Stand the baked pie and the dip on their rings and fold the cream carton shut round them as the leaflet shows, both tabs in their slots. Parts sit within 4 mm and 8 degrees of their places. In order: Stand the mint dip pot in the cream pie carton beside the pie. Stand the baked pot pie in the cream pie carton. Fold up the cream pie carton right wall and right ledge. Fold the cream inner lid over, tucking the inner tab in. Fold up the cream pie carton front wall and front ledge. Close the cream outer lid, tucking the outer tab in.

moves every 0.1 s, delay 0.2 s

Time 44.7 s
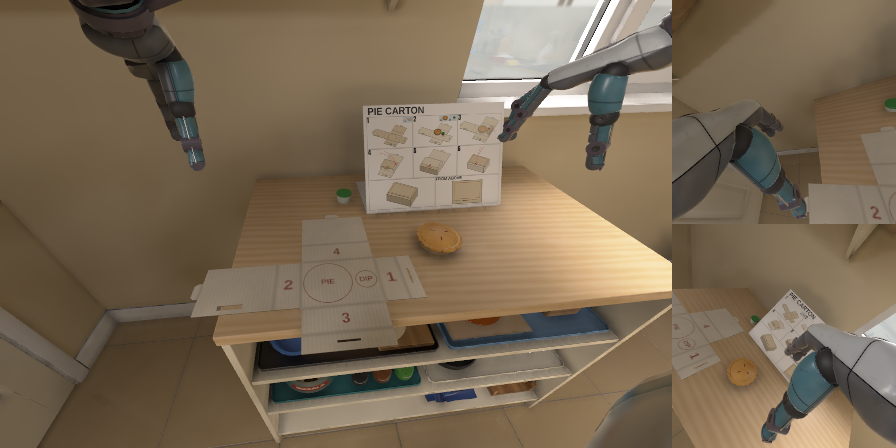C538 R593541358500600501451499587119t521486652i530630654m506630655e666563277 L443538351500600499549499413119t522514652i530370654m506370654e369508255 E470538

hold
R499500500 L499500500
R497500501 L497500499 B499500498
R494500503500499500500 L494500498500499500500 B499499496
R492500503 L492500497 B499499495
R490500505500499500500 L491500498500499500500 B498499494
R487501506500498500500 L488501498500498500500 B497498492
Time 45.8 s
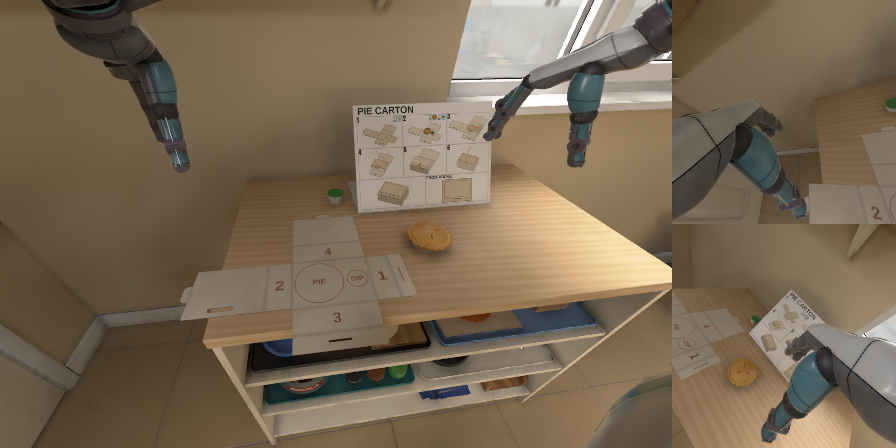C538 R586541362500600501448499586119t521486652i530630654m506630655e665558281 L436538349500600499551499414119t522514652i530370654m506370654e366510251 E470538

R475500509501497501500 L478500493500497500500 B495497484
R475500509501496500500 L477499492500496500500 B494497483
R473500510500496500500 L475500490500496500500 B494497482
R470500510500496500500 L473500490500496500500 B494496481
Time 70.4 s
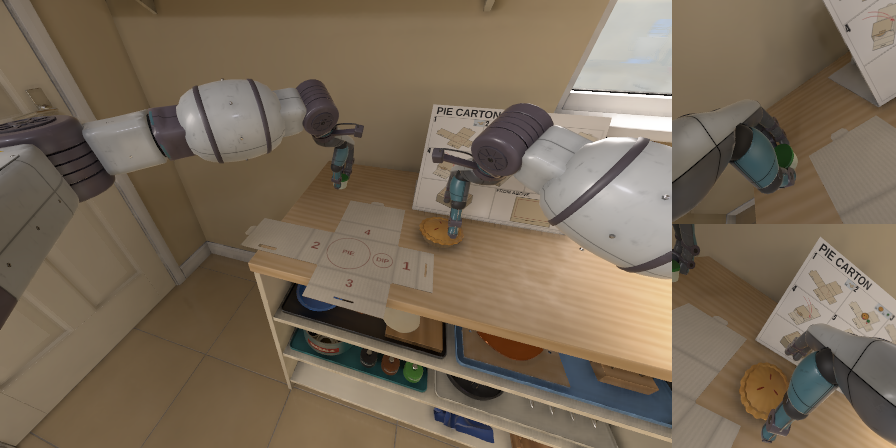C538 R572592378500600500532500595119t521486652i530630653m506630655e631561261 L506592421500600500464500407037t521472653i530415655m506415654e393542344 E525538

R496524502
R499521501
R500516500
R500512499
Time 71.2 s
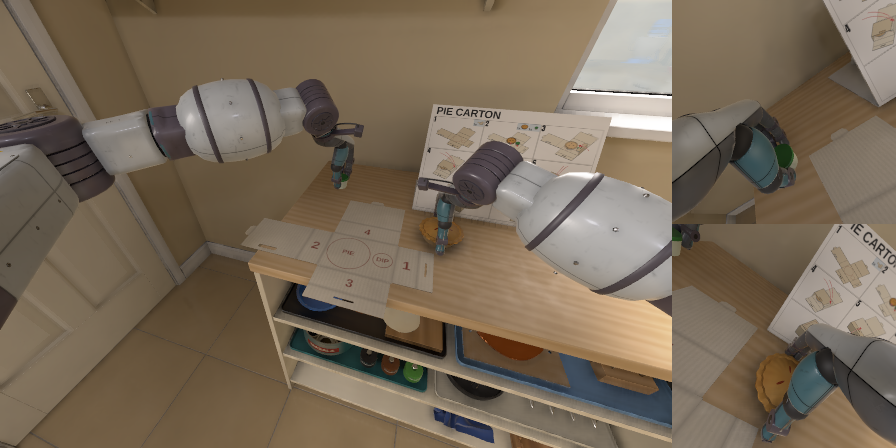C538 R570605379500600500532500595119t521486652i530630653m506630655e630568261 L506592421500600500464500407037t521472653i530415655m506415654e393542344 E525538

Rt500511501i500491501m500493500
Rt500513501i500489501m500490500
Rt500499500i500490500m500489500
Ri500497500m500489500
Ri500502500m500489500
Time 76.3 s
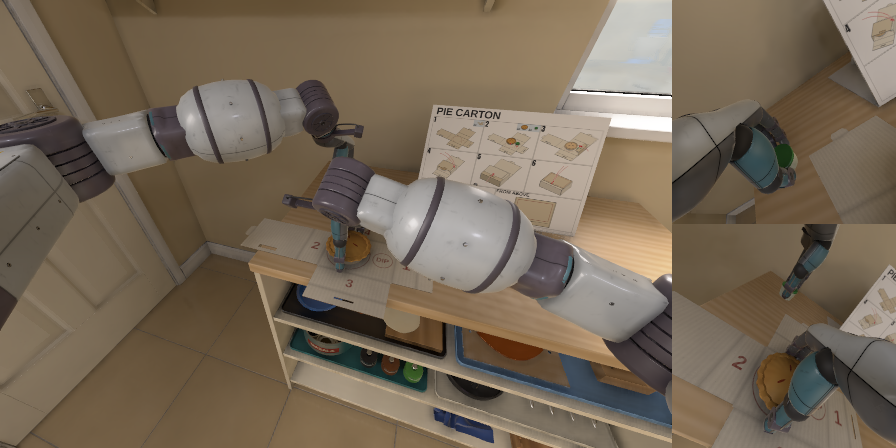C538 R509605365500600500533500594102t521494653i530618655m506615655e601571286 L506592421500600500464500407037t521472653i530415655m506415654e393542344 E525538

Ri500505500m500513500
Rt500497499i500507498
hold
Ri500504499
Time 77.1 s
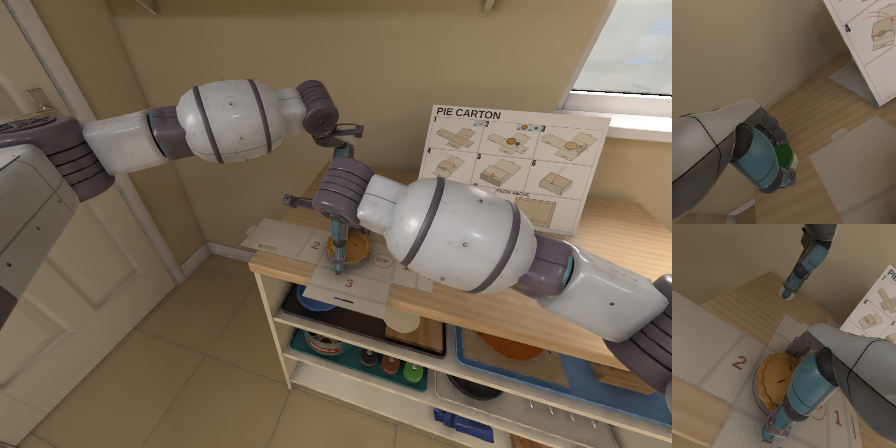C538 R509605365500600500533500594119t521486652i530630653m506630655e601571286 L506592421500600500464500407037t521472653i530415655m506415654e393542344 E525538

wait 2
R500496500
R501491501
R500482501
R501475500
R507477499500497500500e509486499
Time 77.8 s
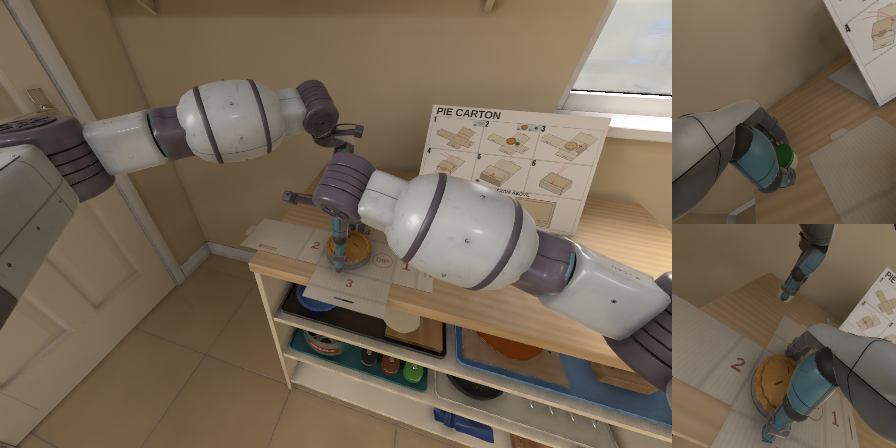C538 R509602365500600500533500594119t521486652i530630653m506630655e601569286 L506592421500600500464500407037t521472653i530415655m506415654e393542344 E525538

R518484496501493500500e521488490
R538492492502487500500e541495472
R554498488503481500500e558501453 L502499498
R564502486504478500500e565503440 L504500492
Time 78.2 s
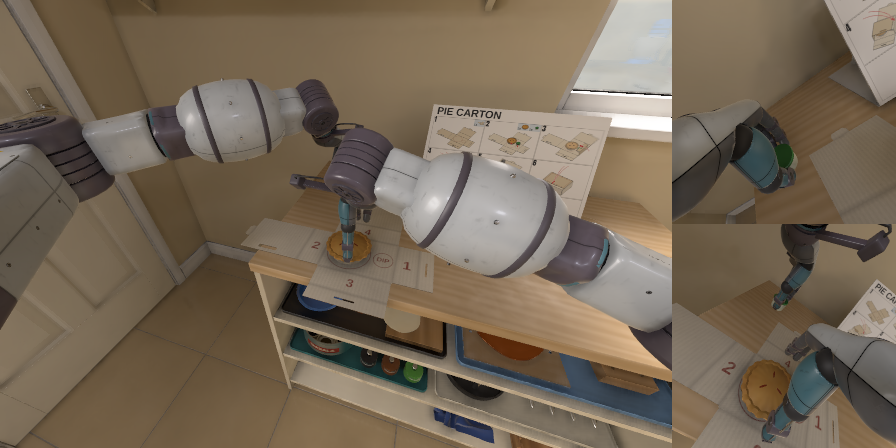C538 R517594363500600502523498597119t521486652i530630653m506630655e611564281 L506592421500600500464500407037t521472653i530415655m506415654e393542344 E525538

R566503485505477501500e561503434 L507500483
R565504485505477501500e556501430 L512500469500499500500
R565504485504477501500e548498430 L516499457
R566504485504477501500e541496431 L519499450
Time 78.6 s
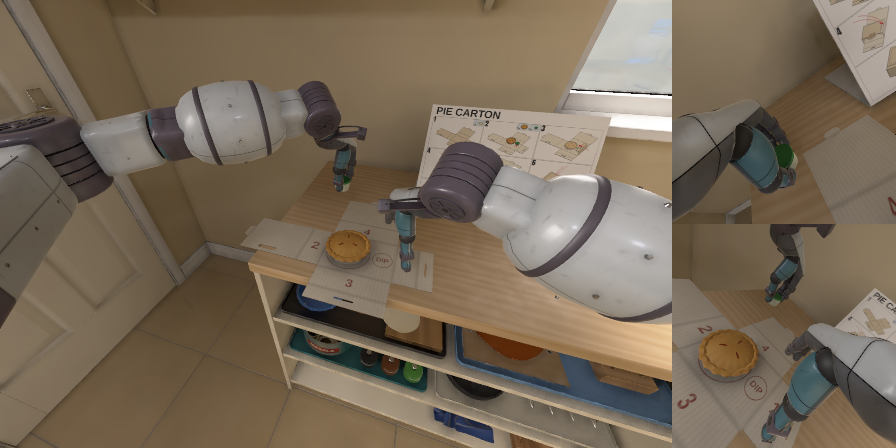C538 R544595358500600509490491599119t521486652i530630653m506630655e635565254 L509592413500600500465500406037t521472653i530415655m506415654e392542343 E525538

R564503485504477501500e533493437 L521500447
R554503489503481501500 L522500446500499500500
R539502493502487501500 L521500446
R520502496501493501500 L521500446e513499506
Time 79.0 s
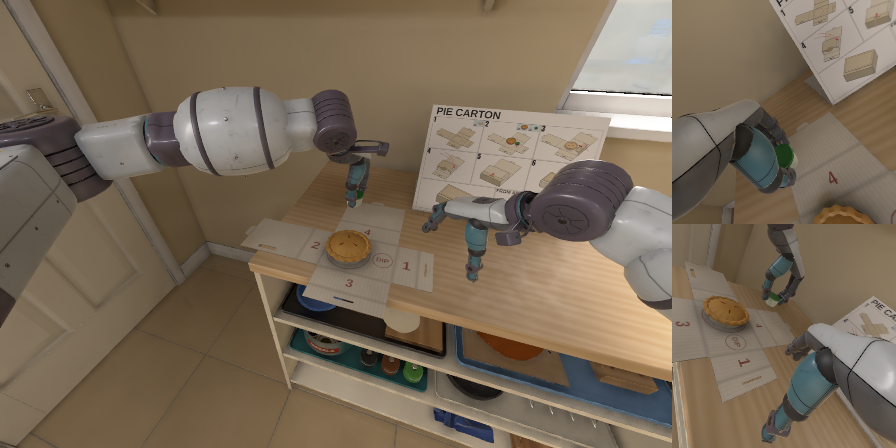C538 R569596352496599514459486590119t521486652i530630653m506630655e649562229 L517592391500600501466501406037t521472653i530415655m506415654e393542344 E525538

R506501499 L521500446e518497508
L521499448499499501500e522498510
L519501452e523500509
L515500464e519499507
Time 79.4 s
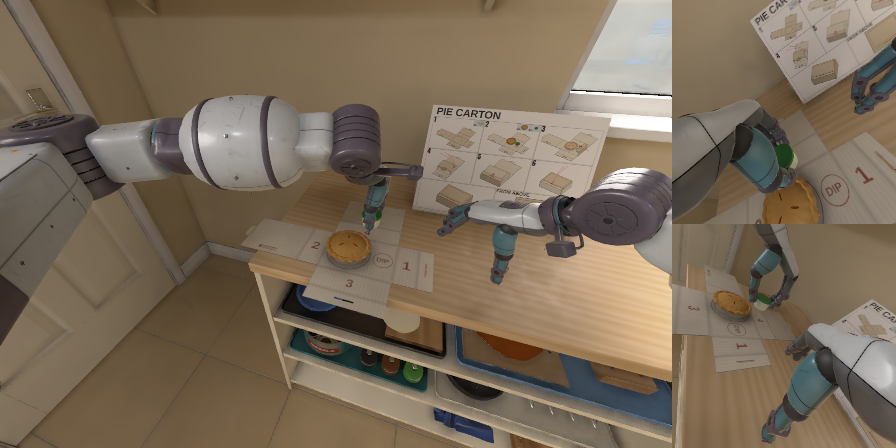C538 R574596350495599515453485587119t521486652i530630653m506630655e650562225 L525591368500600501467501406037t521472653i530415655m506415654e400541347 E525538

L510499476499500500500
L504501488
L502499497
L500500500
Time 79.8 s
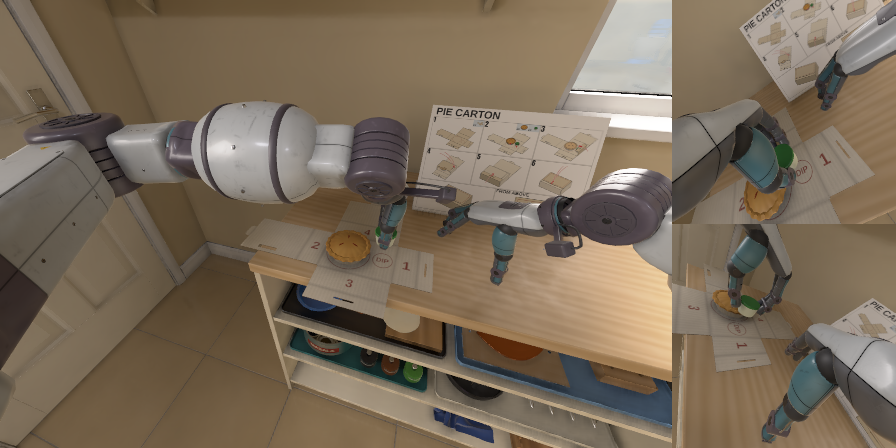C538 R574596351495599515453485587119t521486652i530630653m506630655e650562225 L529592357500600501467501406037t521472653i530415655m506415654e406542349 E525538

hold
hold
Ri499500500m500492500
Ri496500500m500463493
Ri494500499m501434468
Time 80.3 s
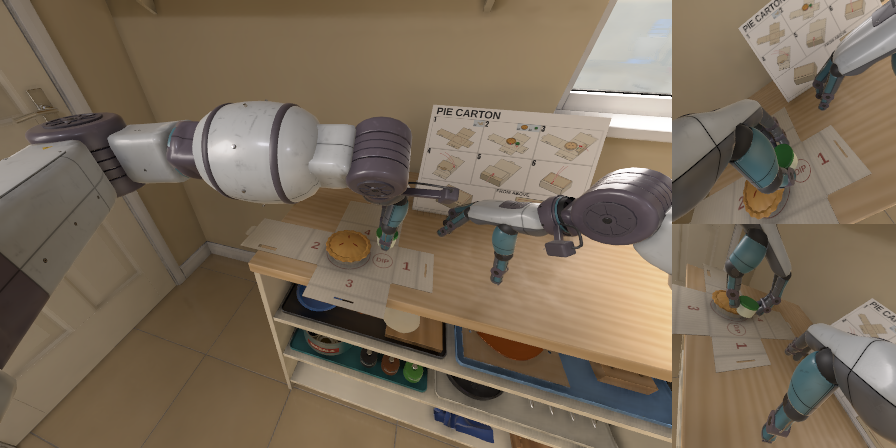C538 R574596351495599515453485587119t521486652i530630653m506629655e650562225 L529592357500600500467500406037t521472653i530415655m506415654e406542349 E525538

Ri493500499m502438447
Rm503463451
Rm502488472
hold
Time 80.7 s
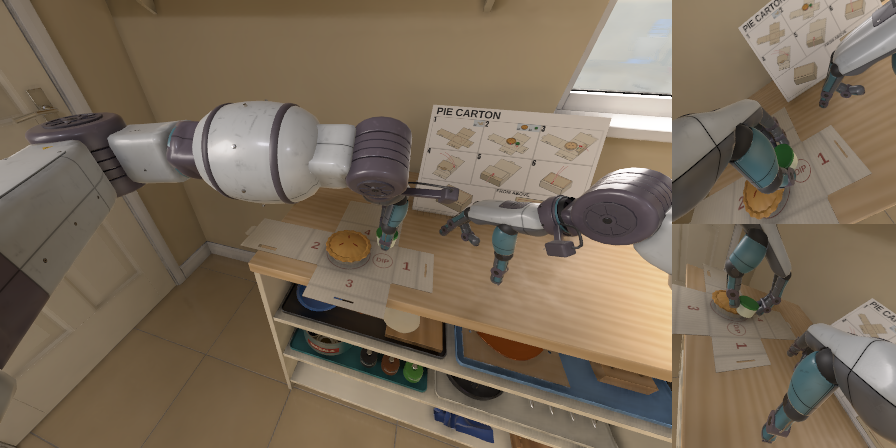C538 R574596351495599515453485587088t521486652i522630653m508557606e650562225 L529592357500600500467500406037t521472653i530415655m506415654e406542349 E525538

Rm501499494
Rm500500495
hold
hold
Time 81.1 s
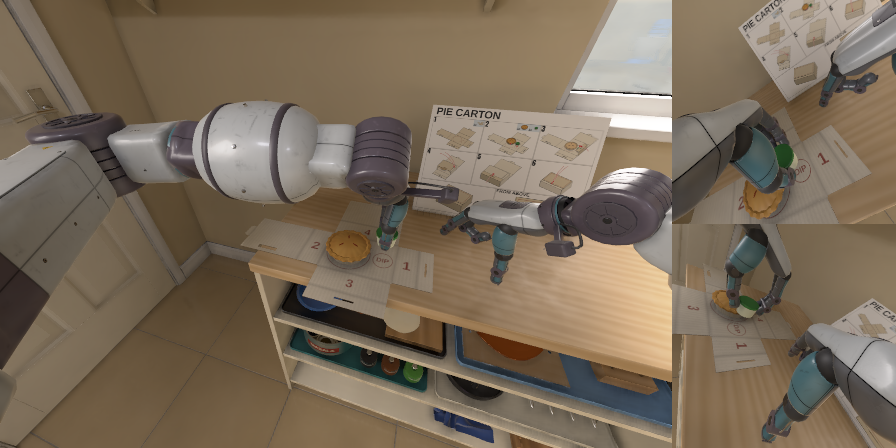C538 R574596351495599515453485587086t521486652i521630652m509554594e650562225 L529592357500600500467500406037t521472653i530415655m506415654e406542349 E525538

Rt501507501i500491502 L500509499
Rt501511501i500487502 L500519498500501500500
Rt500513501i500485501 L499526499
Rt500512500i500488500 L499526500e498510499
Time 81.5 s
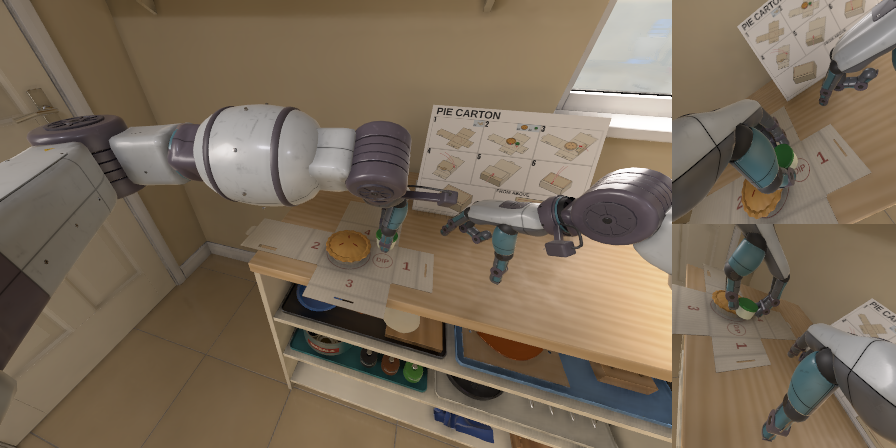C538 R574596351495599515453485587076t522492653i522622654m508554593e650562225 L529596356500600500467500406037t521472653i530415655m506415654e406544349 E525538

Rt500511500i500490500 L500522499
Rt500511500i500490498 L500515499
Rt500509499i500489493 L500509500
Rt500510492i501489487 L500506500
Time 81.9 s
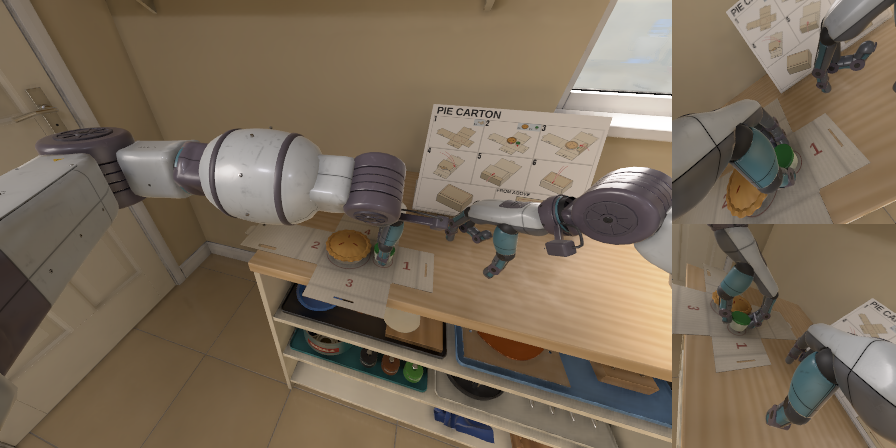C538 R574596350495599515453485587054t522507653i522607654m508554593e650562225 L529605356500600500466500406037t521472653i530415655m506415654e405548348 E525538

Rt502512484i501495492
Rt502509484i502497492
Rt501505495i501497495
Rt500502494i501498494 L500501500
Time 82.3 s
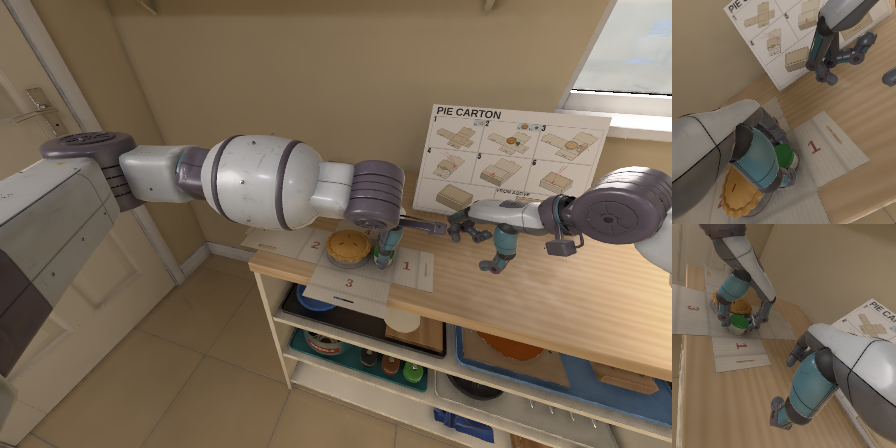C538 R574596350495599515453485587034t524521639i523596643m508554593e650562225 L529606356500600500466500406037t521472653i530415655m506415654e405549348 E525538

Rt500500498i500499497
Ri500500499 L500500500
L500499500
L500499501
hold
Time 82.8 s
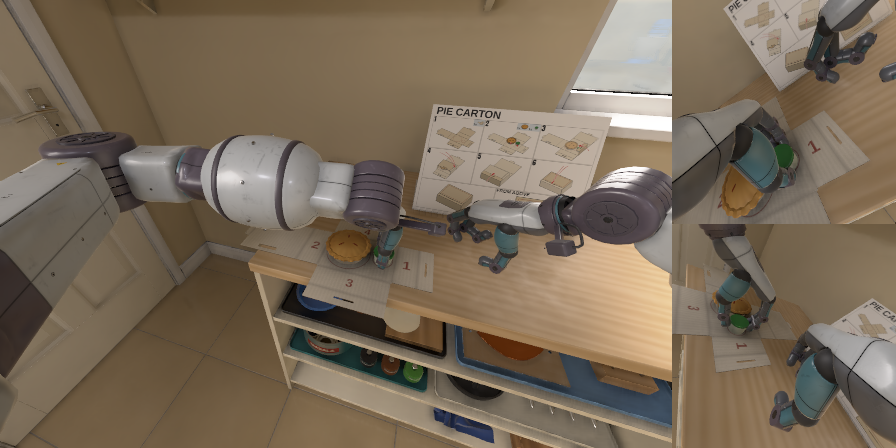C538 R574596350495599515453485587032t524522635i524594637m508554593e650562225 L529606356500600500466500406037t521472653i530415655m506415654e405549348 E525538

L501500501
L501501501t500494500i499505499m501502500
Lt500498500i500502500m500501500
Lt500500499i500499500m500499500
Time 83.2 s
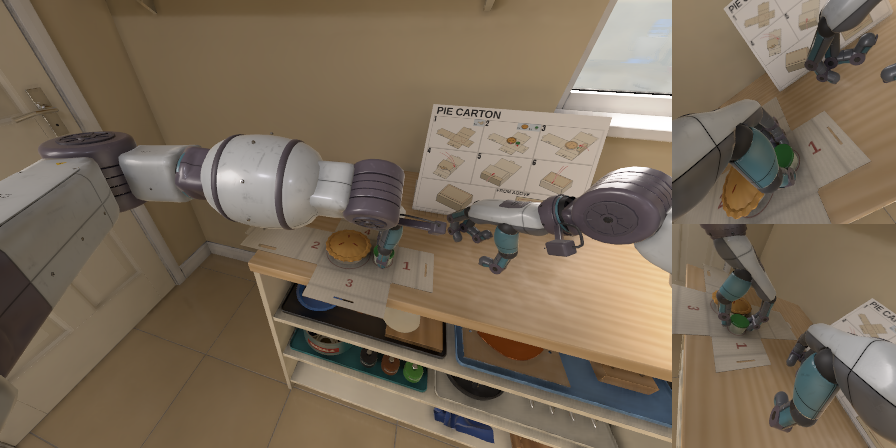C538 R574596350495599515453485587032t524522635i524594637m508554593e650562225 L529606356500600500466500406037t521472653i530415655m506415654e405549348 E525538

L499501500t500500499
Lt500500499i500499500m500499500
Lt500501500i500499500m500499500
Lt500503501i500497500m500497500
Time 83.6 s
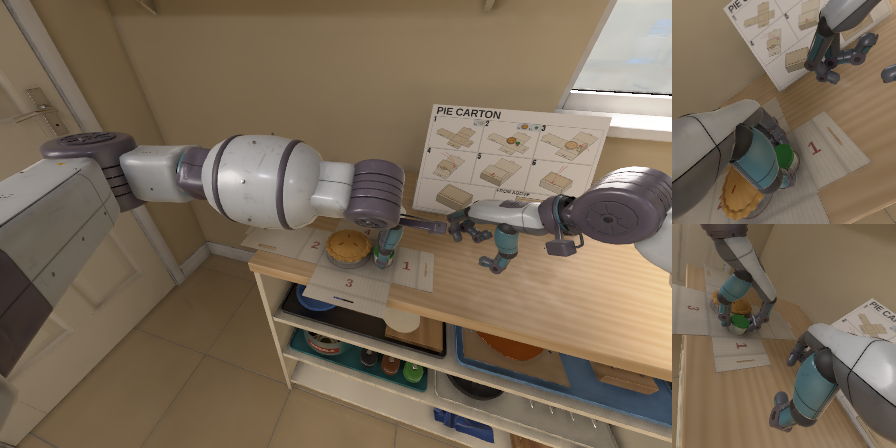C538 R574596350495599515453485587032t524522635i524594637m508554593e650562225 L529606356500600500466500406040t521473652i530413655m506414654e405549348 E525538

Lt500507501i500491500m500492500
Lt500510501i500489500m500489500
Lt500509500i500490500m500490500
Lt500505500
